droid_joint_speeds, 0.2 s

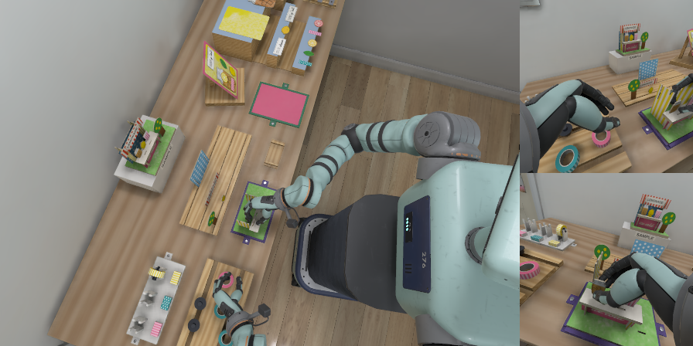R joints 25 23 -40 120 30 -90 110, 448 -28 912, 19 53 -83, 96 -27 4, 15, tips 13 25 104, 18 54 105, 4 53 105. L joints 42 66 -48 114 77 -40 70, 478 143 964, -9 -64 -76, -99 15 0, 15, tips 13 -25 105, 17 -53 106, 3 -53 105. Torso joints 284. Base. Camera 415 85 1809, 4 -28 -96, -99 -15 0

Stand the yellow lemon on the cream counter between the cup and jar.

[0.05, 0.05, 0.15, 0.20, 0.28, -0.29, 0.04, 0.80, 0.000, 0.000, 0.000, 0.000, 0.000, 0.000, 0.000, 0.000, 0.000, 0.28, -0.30, -0.09, -0.03, -0.25, -0.46, 0.49, 0.81, 0.000, 0.000, 0.000, 0.000, 0.000, 0.000, 0.000, 0.000, 0.000, 0.000, 0.000, 0.000, 0.00]
